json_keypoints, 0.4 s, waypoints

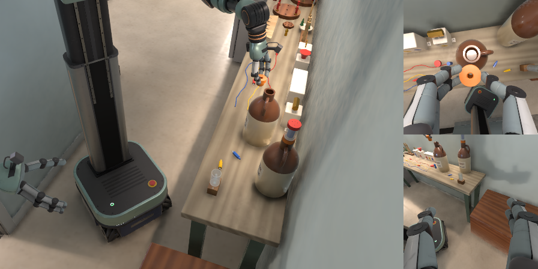R 502 -342 278, 33 81 -49, 93 -36 4, 126, tips 0 -75 146, 12 74 147, -12 74 147. L 454 417 298, 25 15 -96, 43 -90 -3, 31, tips 0 25 145, 12 -24 147, -12 -23 146. Base. Camera 1096 -391 1028, -52 45 -73, 59 81 8
{"right": {"points": [462.4, -438.7, 336.5, 434.0, -315.3, 275.6, 570.2, -367.8, 280.8], "thumb": [0.0, -74.9, 145.6], "index": [11.5, 73.6, 146.7], "middle": [-11.5, 73.6, 146.7]}, "left": {"points": [424.4, 398.6, 412.5, 465.1, 393.5, 296.8, 443.0, 439.7, 298.4], "thumb": [0.0, 24.9, 145.3], "index": [11.5, -23.5, 146.6], "middle": [-11.5, -23.2, 146.4]}, "base": [0.0, 0.0, 0.000]}

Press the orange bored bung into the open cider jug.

{"right": {"points": [462.9, -438.5, 336.3, 434.6, -315.2, 275.4, 570.8, -367.7, 280.7]}, "left": {"points": [462.5, 415.9, 409.0, 498.3, 417.3, 293.1, 482.6, 450.3, 294.4], "thumb": [0.0, 8.7, 140.1], "index": [11.5, -11.1, 142.9], "middle": [-11.5, -10.7, 142.7]}, "base": [0.0, 0.1, 0.000]}
